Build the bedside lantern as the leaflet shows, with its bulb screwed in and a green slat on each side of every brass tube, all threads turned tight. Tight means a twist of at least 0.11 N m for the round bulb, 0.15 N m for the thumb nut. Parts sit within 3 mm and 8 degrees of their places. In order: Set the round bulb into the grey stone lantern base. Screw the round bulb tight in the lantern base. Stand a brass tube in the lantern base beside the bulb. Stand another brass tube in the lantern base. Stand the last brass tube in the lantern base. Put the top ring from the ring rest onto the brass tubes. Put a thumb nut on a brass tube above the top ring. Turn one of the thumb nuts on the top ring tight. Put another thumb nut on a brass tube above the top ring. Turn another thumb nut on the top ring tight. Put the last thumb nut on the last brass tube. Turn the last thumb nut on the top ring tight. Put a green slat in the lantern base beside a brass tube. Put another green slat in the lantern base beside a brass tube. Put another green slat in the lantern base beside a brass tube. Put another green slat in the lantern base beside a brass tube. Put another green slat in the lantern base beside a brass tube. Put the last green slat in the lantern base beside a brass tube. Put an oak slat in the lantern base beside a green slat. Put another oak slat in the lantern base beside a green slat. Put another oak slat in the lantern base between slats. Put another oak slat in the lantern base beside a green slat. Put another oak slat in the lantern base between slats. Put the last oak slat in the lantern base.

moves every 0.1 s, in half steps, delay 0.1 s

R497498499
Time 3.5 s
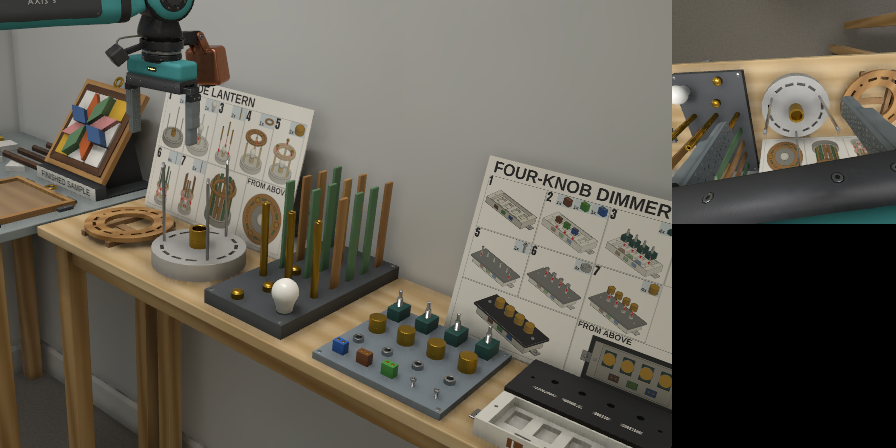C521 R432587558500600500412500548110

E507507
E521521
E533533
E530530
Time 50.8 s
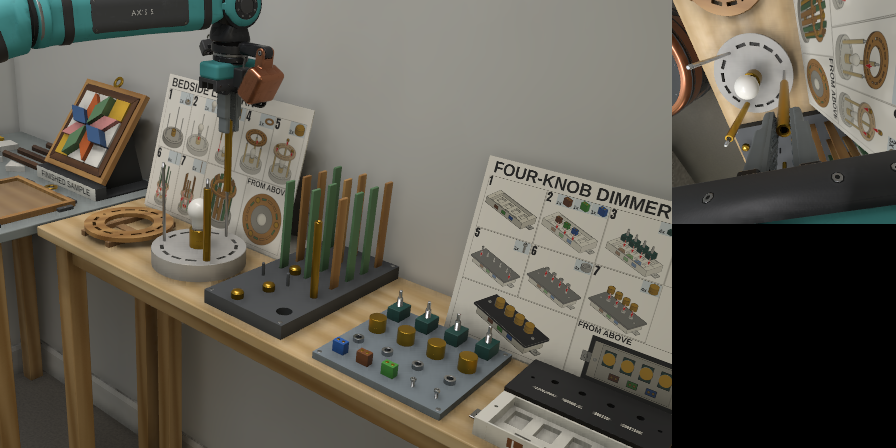C521 R455596596500600500561500579014

R496592498
R496590498
R496574498
R497552500
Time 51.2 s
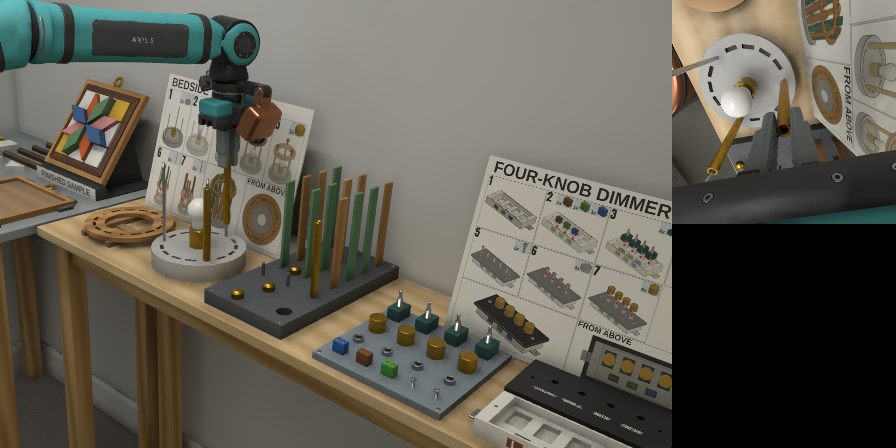C521 R454613596500600500561500579014

R497526500
hold
R496500498
hold
hold
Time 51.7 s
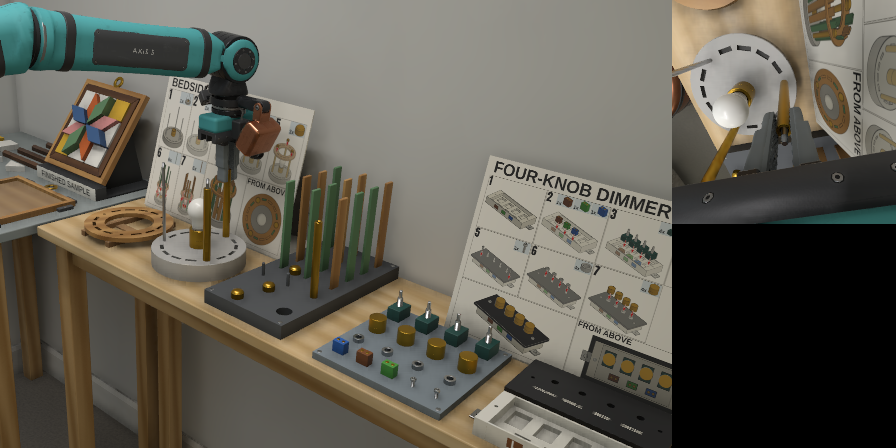C521 R454616596500600500561500579014

R499500498500500500518
hold
hold
hold
R496492498
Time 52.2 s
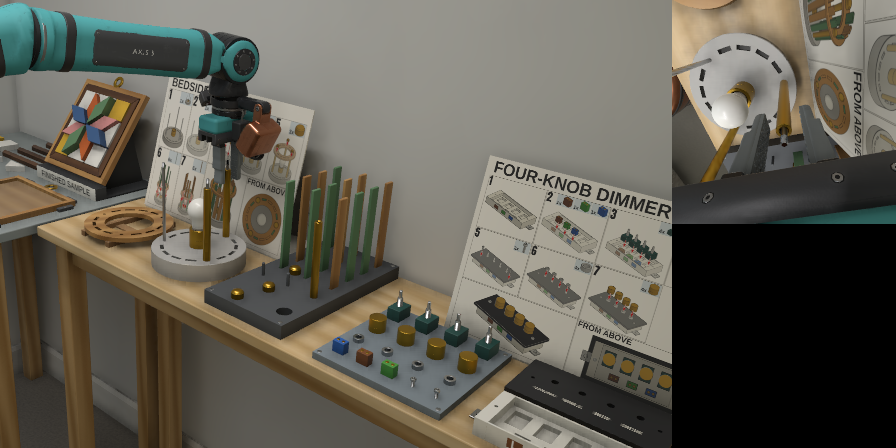C521 R455617596500600500561500579032

R496472498
R498448497
R509424485
R522416470
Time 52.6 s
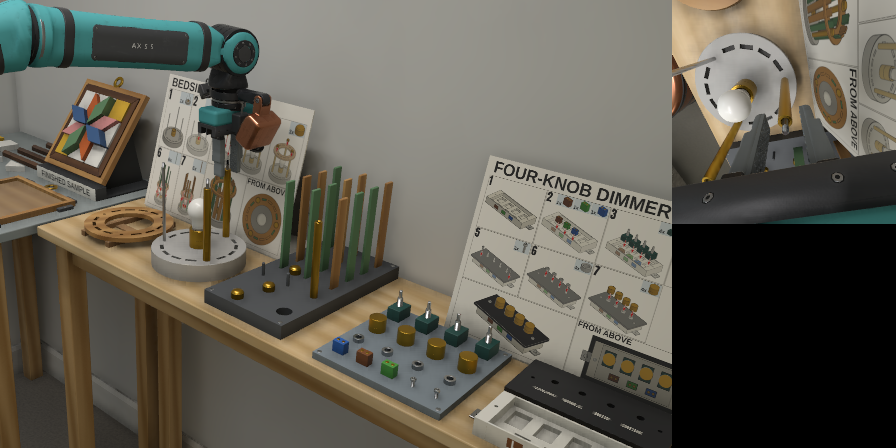C521 R455610595500600500561500579032

R544430443
R561452422
R573474408500502500500
R576486403
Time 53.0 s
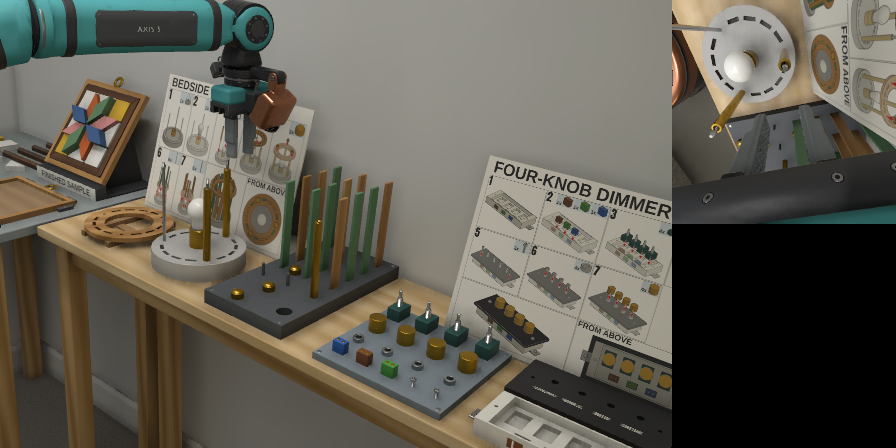C521 R465600584500600500562500579032

R577494401
R577498401
R577502401
R575506402499502498500
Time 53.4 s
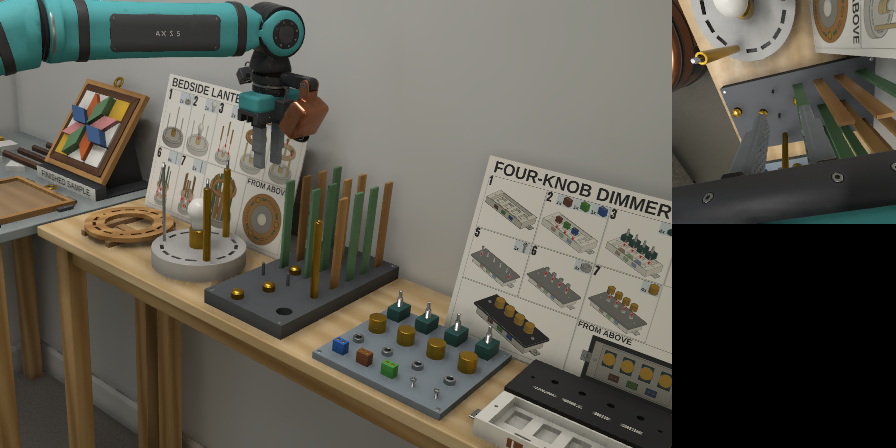C521 R479600566499600501562500578032

R575512402
R575520405
R574532407
R567544415
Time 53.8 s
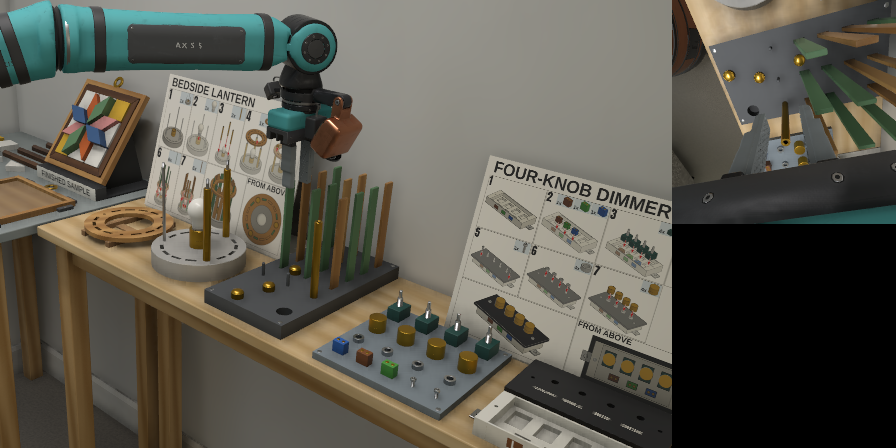C521 R493603549499600501563500578032

R548560435
R527572463
R509564485
R501548494
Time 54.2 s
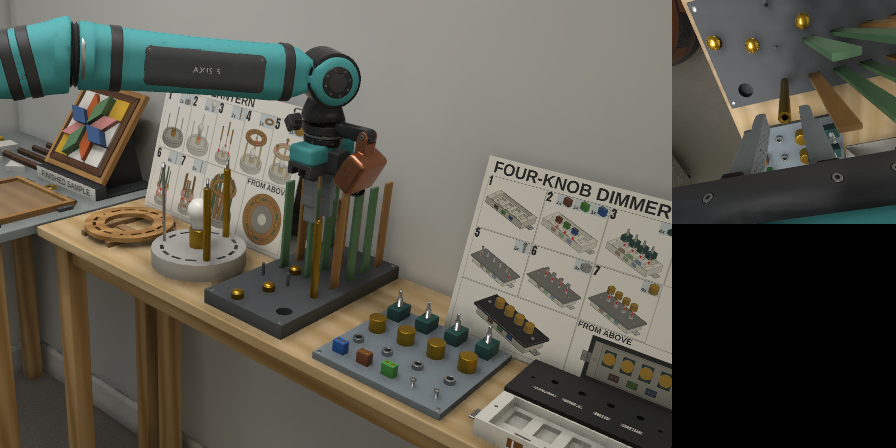C521 R499615541500600500563500578032

R497524497
hold
hold
hold
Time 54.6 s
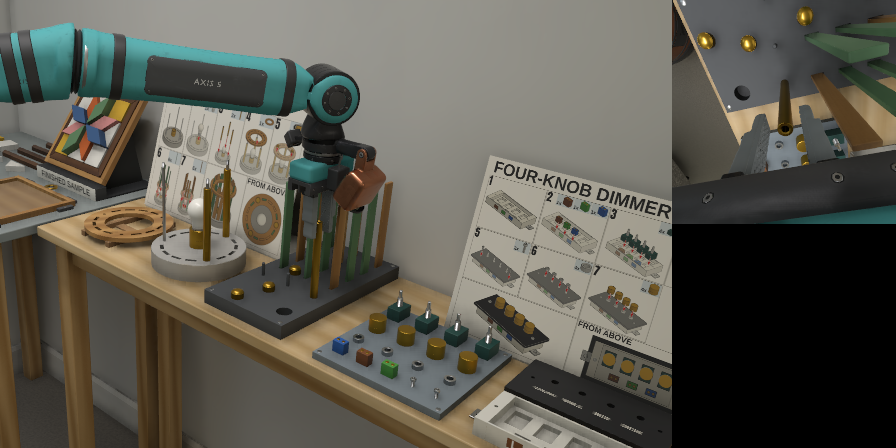C521 R500619541500600500563500578032

hold
hold
R498498501
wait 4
R497496500500500500493
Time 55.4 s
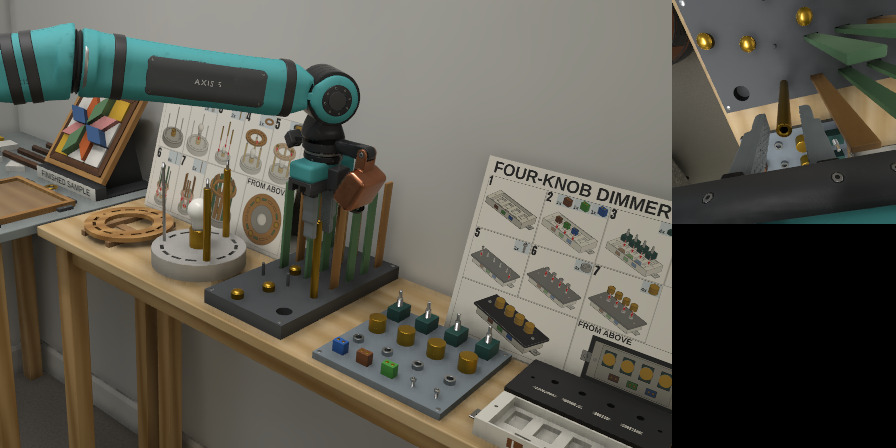C521 R500619541500600500563500578032

hold
R497496500500500500493
R497496500500500500493
hold
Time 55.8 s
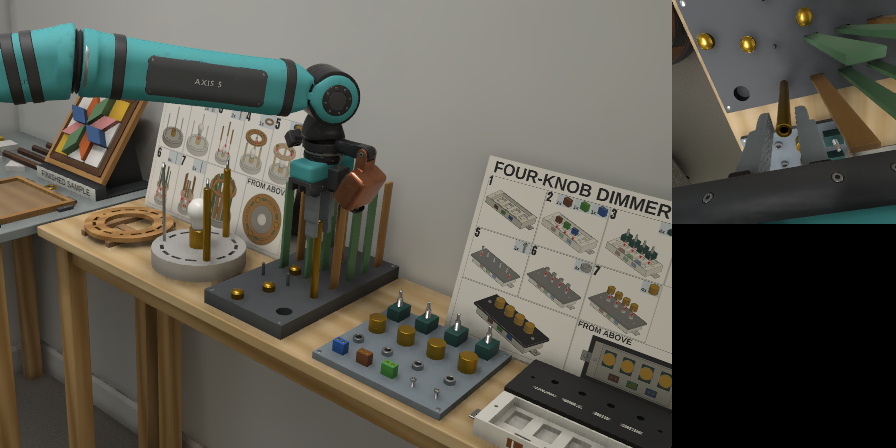C521 R500619541500600500563500578018

R497498500500500500493
hold
R497498500502500499495
hold
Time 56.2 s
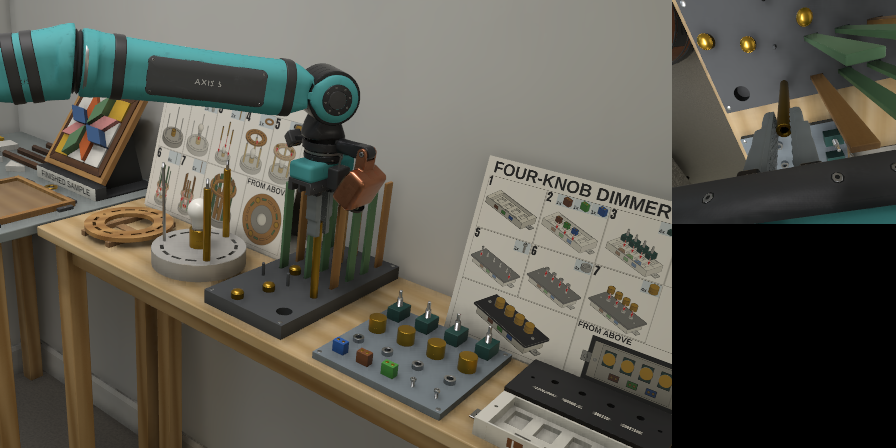C521 R500619541500600500563500578014

R499498498500500500495
R499484498
R497458500
R493422501
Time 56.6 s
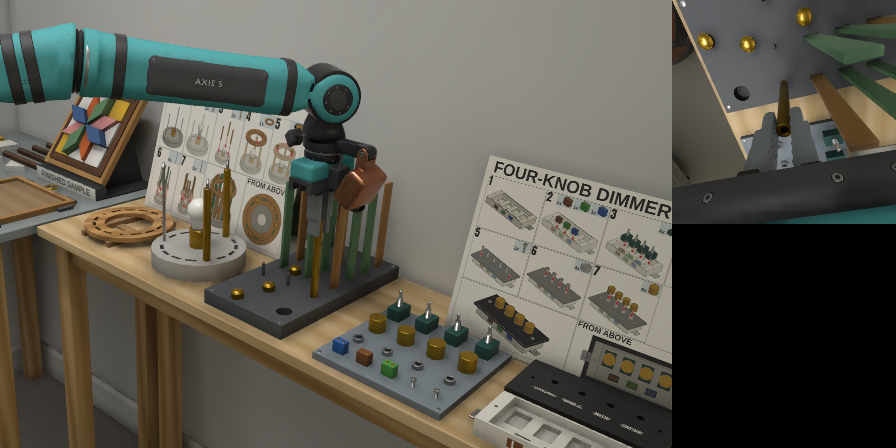C521 R500617541499600500563500578014

R488392504
R476378512
R459378523
R438388535
